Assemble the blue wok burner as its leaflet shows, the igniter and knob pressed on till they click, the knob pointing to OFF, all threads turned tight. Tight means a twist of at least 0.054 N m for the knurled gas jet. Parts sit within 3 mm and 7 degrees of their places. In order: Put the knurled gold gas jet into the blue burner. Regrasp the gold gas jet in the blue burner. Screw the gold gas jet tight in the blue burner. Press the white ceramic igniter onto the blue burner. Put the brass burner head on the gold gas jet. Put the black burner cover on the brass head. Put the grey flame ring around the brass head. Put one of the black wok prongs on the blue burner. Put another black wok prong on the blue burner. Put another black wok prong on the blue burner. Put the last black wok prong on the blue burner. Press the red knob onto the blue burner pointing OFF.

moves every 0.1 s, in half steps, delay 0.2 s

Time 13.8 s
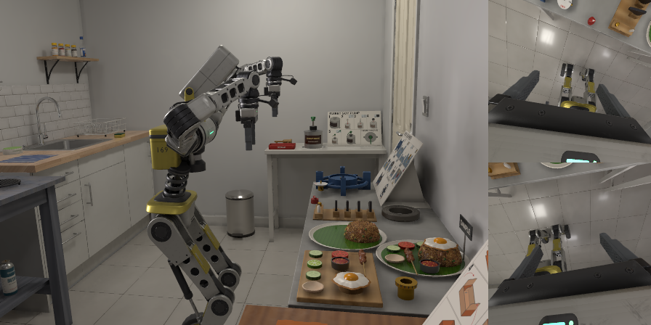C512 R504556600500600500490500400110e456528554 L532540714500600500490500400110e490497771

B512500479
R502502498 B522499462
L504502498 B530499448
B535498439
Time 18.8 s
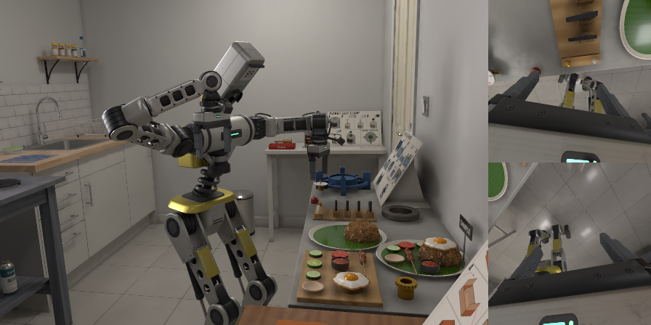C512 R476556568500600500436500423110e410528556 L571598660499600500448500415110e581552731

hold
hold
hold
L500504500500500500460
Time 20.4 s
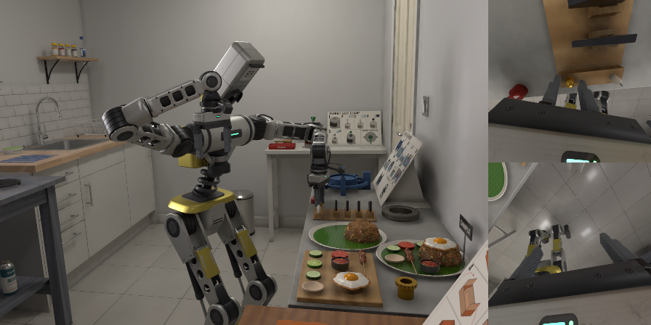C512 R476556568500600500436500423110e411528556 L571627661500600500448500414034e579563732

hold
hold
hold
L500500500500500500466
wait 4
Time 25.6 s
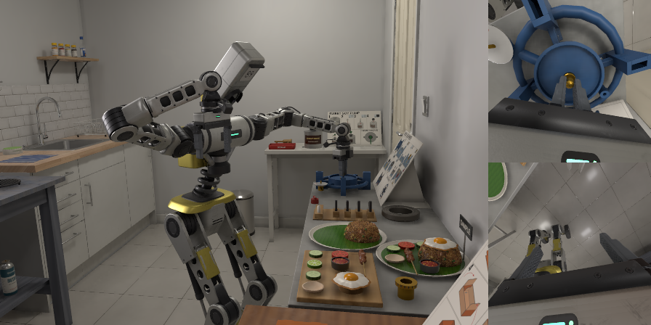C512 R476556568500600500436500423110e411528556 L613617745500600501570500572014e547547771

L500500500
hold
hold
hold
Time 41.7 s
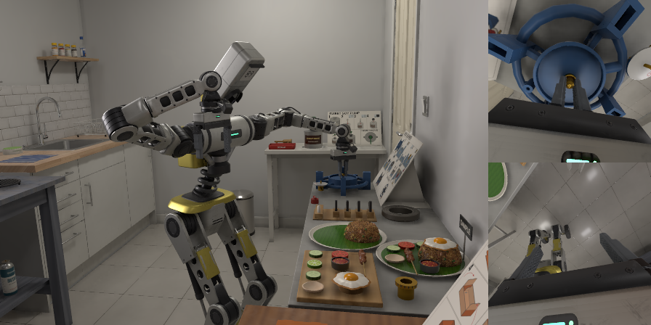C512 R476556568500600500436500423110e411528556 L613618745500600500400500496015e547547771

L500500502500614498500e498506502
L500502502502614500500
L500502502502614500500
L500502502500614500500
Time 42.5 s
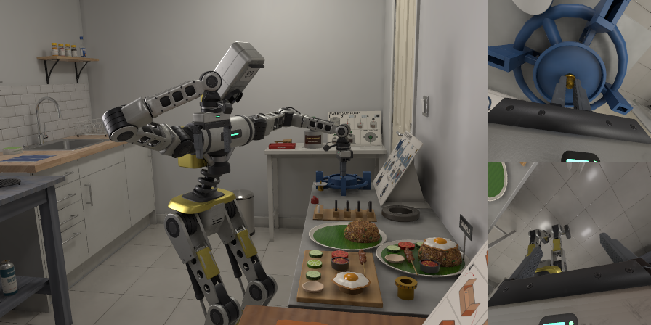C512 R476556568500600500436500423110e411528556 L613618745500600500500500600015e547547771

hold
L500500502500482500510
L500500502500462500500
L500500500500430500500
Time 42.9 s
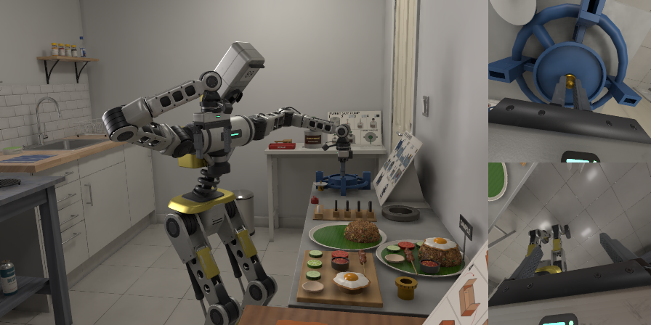C512 R476556568500600500436500423110e411528556 L613618745500600500520500598015e547547771

L500500498500402500500e502502500
L500500498500390500500
L500500498500386500500
L500500500500386500500
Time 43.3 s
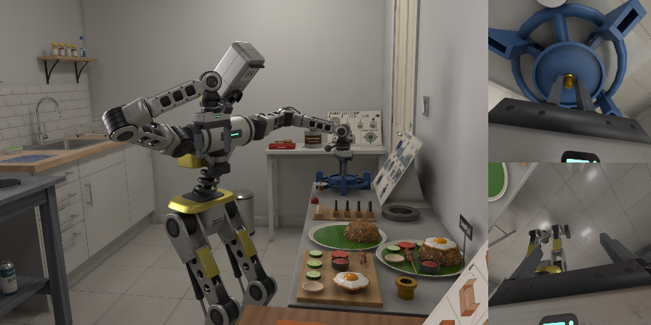C512 R476556568500600500436500423110e411528556 L613618745500600500480500598025e547547771

L500500500500386500500e502504500
L500500500500386500500
L500500500500388500500
L500500500500388500500
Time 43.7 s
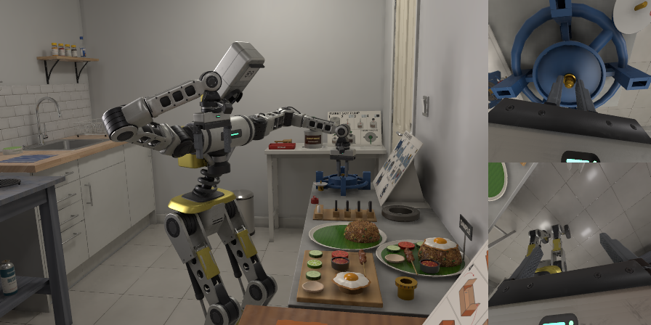C512 R476556568500600500436500423110e411528556 L613618745500600500413500549025e547547771

L500500500500386500500
L500500500500386500500e502504500
L500500500500386500500
L500500500500386500500
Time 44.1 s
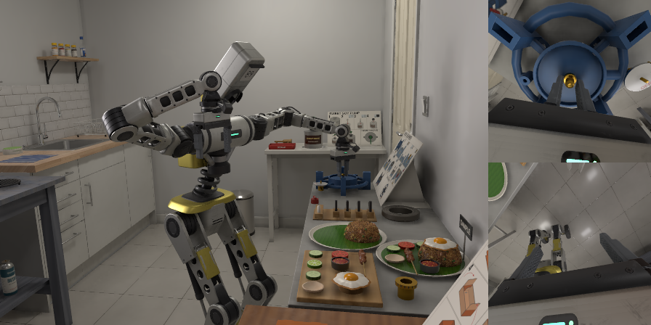C512 R476556568500600500436500423110e411528556 L613618745500600500410500456025e547547771

L500500500500386500500
L500500498500388498500
L500500500498388500500e498506502
L500500500498386500500
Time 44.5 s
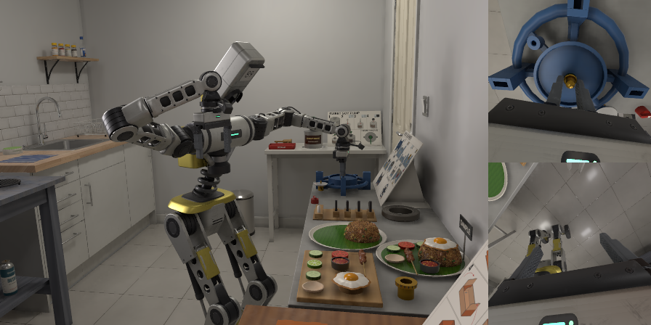C512 R476556568500600500436500423110e411528556 L613618745500600500465500406025e547547771

L502500500500386500500
L500500500500386500500
L500500500500386500500
L500500500500386500500
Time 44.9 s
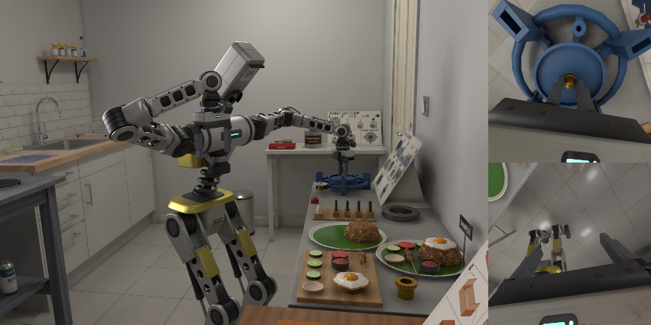C512 R476556568500600500436500423110e411528556 L613618745500600500558500418025e547547771

L500500500500388500500
L500500500500388500500
L500500500500386498500e498504502
L500500500500386498500
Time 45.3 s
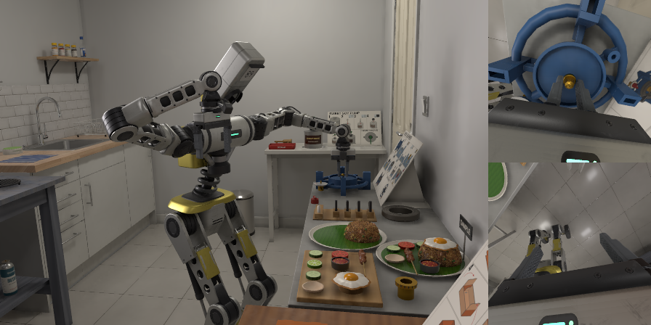C512 R476556568500600500436500423110e411528556 L613618745500600500600501490025e547546771

L500500500500394500500
L500500500500434500500
L500500500500478500500
hold
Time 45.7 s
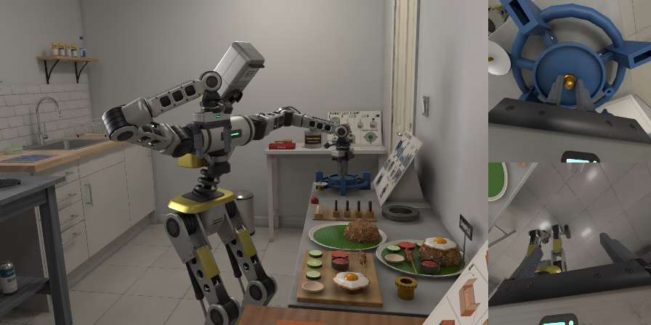C512 R476556568500600500436500423110e411528556 L613618745500600500573500568025e547547771

L500500500500500500500
hold
hold
L500500500500516500485
L500500500500536500500
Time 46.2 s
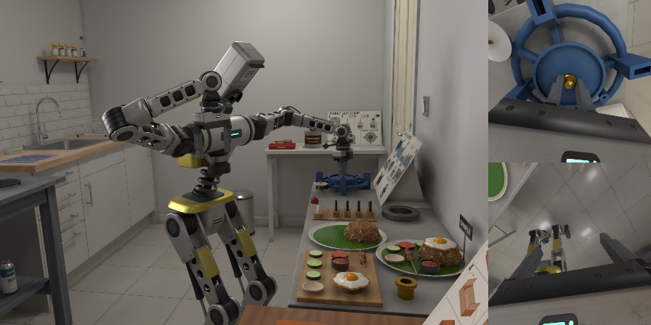C512 R476556568500600500436500423110e411528556 L613618745500600500566500575025e547547771

L500500500500570500500
L500500502500598500500
L500500500500610500500
L500500500500614500494e498508502
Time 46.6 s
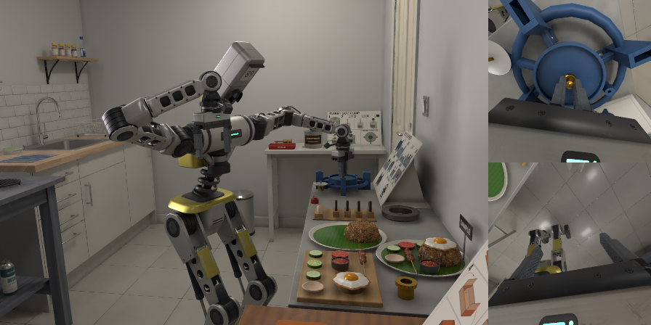C512 R476556568500600500436500423110e411528556 L613618745500600500585500553015e547546771

L500500500500614500504
L500500500500614500500
L500500500500614500500
L500500500502612500500
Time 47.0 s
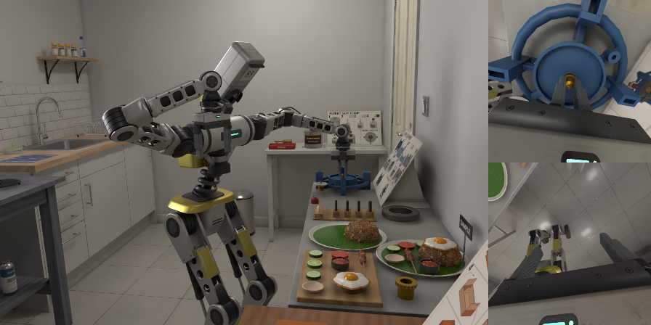C512 R476556568500600500436500423110e411528556 L613618745500600500596500471015e547547771

L500500500502612500500
L500500502500614500500
L500500502500614500500e498506502
L500500502500614500500
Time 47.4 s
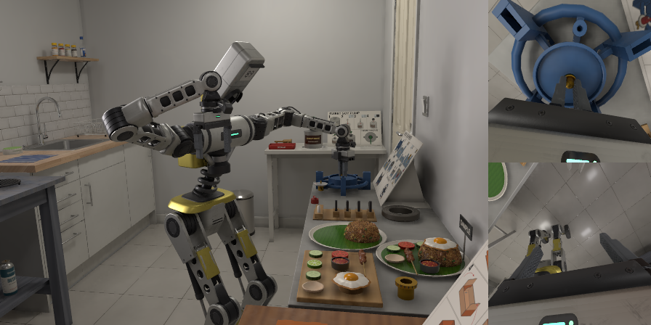C512 R476556568500600500436500423110e411528556 L613618745500600500550500414015e547547771

L500500502502614500500
L500500502502614500500
L500500502500614500500
L500500502500612500500
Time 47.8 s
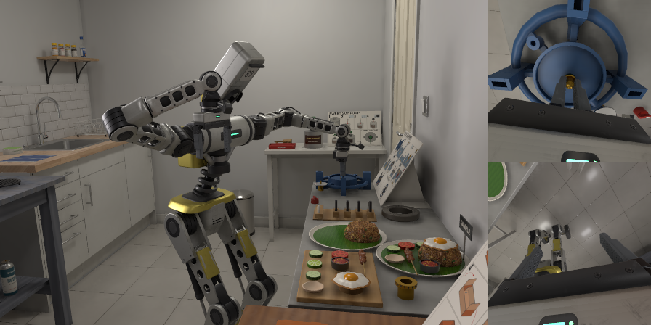C512 R476556568500600500436500423110e411528556 L613619745500600500456500410015e547547771

L500500502502612500500
L500500502502614500500e498508502
L500500502502614500500
L500500502500614500500
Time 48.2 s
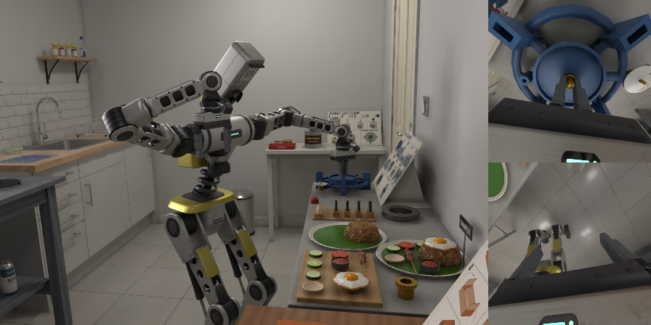C512 R476556568500600500436500423110e411528556 L613619745500600500403500474015e547547771

L500500502500614500500
L500500502502614500500
L500500502502614498500
L500500502500612500500
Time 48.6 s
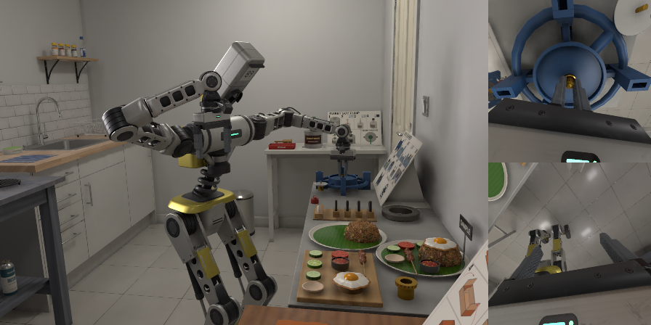C512 R476556568500600500436500423110e411528556 L613619745500600500418500557015e547548771

L500500502500612500500
L500500502500606500500e498506502
L500500502500566500500
L500500502500524500500
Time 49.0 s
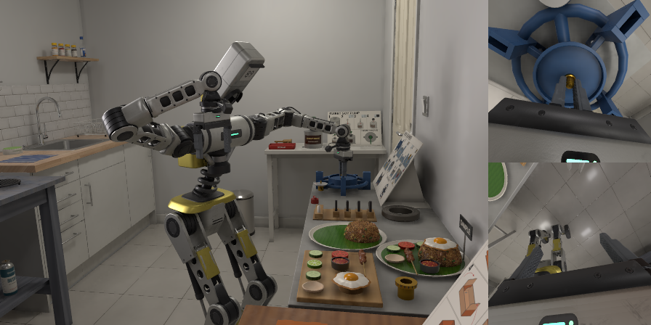C512 R476556568500600500436500423110e411528556 L613619745500600500479500598015e547547771

hold
hold
L500500502500482500510
L500500502500462500500
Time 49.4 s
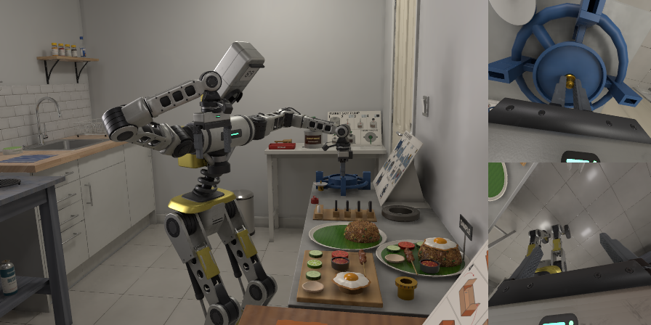C512 R476556568500600500436500423110e411528556 L613619745500600500520500598015e547548771

L500500500500430500500
L500500498500402500500
L500500498500390500500
L500500500500388500500
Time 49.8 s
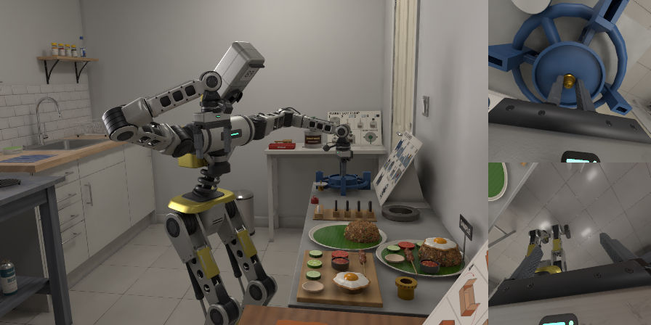C512 R476556568500600500436500423110e411528556 L613619746500600500490500600025e547548771

L500500500500386500500
L500500500500386500500e496504502
L500500500500386500500
L500500500500388500500
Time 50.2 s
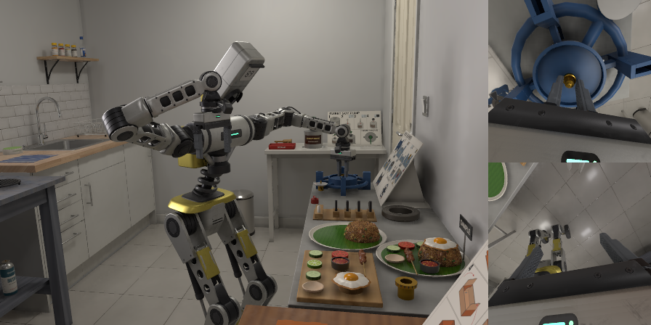C512 R476556568500600500436500423110e411528556 L613619745500600500426500567025e547547771

L500500500500388500500
L500500498500386500500
L500500500500386500500
L500500500500388500500e502504500
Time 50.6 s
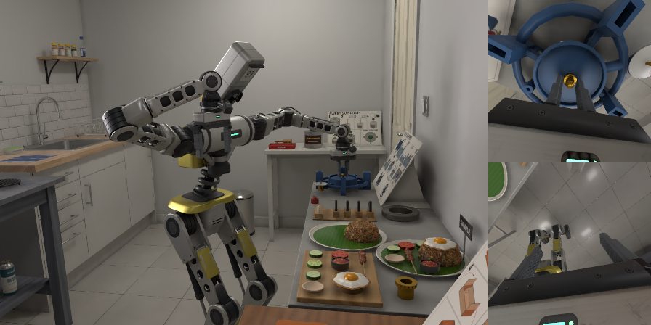C512 R476556568500600500436500423110e411528556 L613619745500600500401500488025e547547771

L500500500500388500500
L500500498498388500500
L500502500498386500500
L500500502500386500500
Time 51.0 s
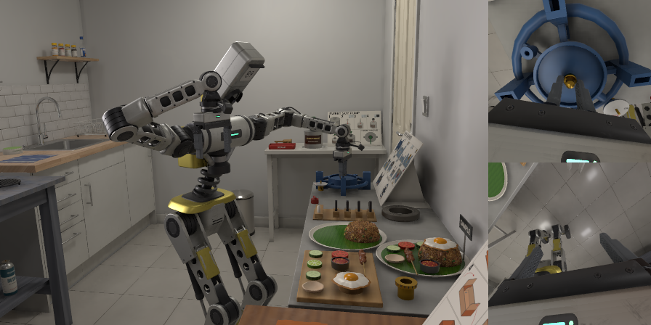C512 R476556568500600500436500423110e411528556 L613619745500600500454500411025e547547771

L500500500500388500500
L500500500500396500500e498506502
L500500500500434500500
hold
